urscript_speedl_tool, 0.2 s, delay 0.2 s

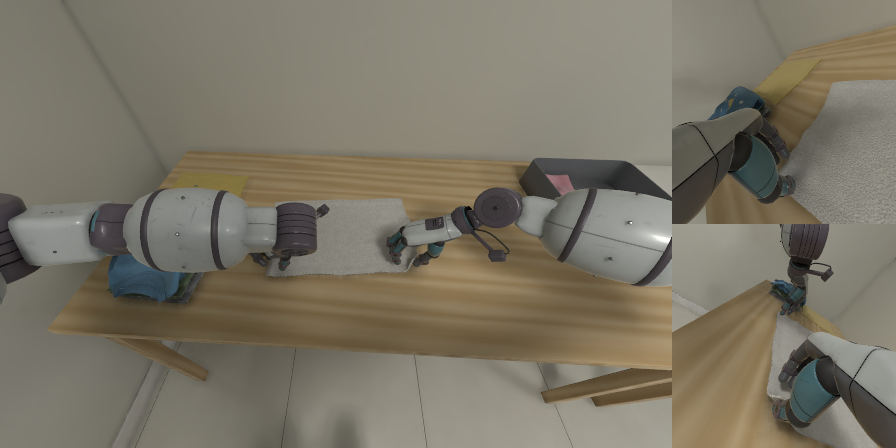R 193 574 377, -11 99 3, -97 -11 20, 31, tips 21 32 153, 29 83 154, 6 84 154. L -166 576 373, 0 100 1, 87 1 -49, 31, tips 21 -33 153, 30 -83 155, 6 -84 155. Base. Head 0 49. Camera 1395, 0 75 66, 100 0 0

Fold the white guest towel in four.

speedl(in_tool([-0.003, -0.002, -0.002, 0.00, 0.00, 0.00]), a=5) # right
rq_move(191) # right
set_thumb([0.000, 0.000, 0.000]) # right
set_index([0.000, 0.000, 0.000]) # right
set_middle([0.000, 0.000, 0.000]) # right
speedl(in_tool([0.000, 0.000, 0.000, 0.00, 0.00, 0.00]), a=5) # left
rq_move(189) # left
set_thumb([0.000, 0.000, 0.000]) # left
set_index([0.000, 0.000, 0.000]) # left
set_middle([0.000, 0.000, 0.000]) # left
set_base([0.000, 0.000, 0.00])
set_head([0.00, 0.00])
